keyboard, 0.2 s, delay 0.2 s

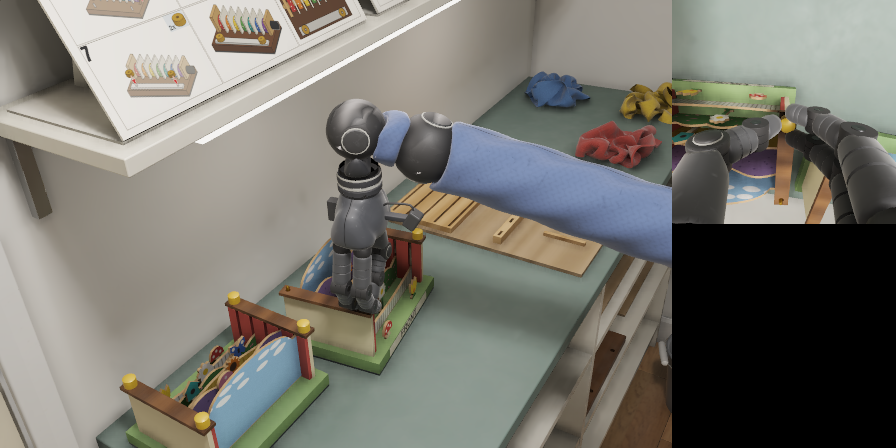R -2 639 842, 0 100 1, -44 1 -90, 3, tips 0 -14 176, 15 11 178, -15 12 178. Base. Camera 1595, -4 52 85, 100 7 0

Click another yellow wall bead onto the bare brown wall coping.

> d1 f5 x3
